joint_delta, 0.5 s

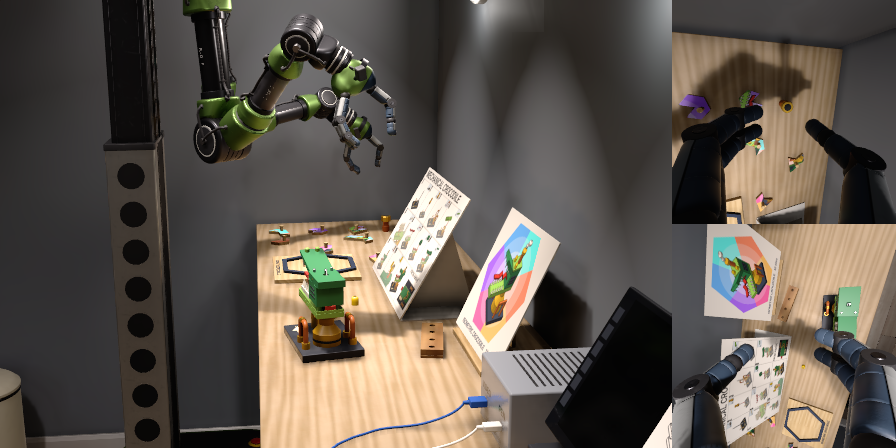R joints 50 -1 137 39 -92 129, 404 -481 416, 30 -22 -93, -94 -25 -24, 65, tips 0 -42 145, 12 41 147, -12 41 146. L joints 32 -5 103 31 -50 131, 512 430 203, 28 14 -95, 96 -9 27, 46, tips 0 32 145, 12 -31 147, -12 -31 147. Torso joints 817. Base. Camera 163 -2255 650, 9 97 -23, 100 -10 -1

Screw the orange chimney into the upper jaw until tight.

R460521528480495541501t500500500i500501500m500500500 L433663203396512663501t500500500i500500500m500500500 B500500500
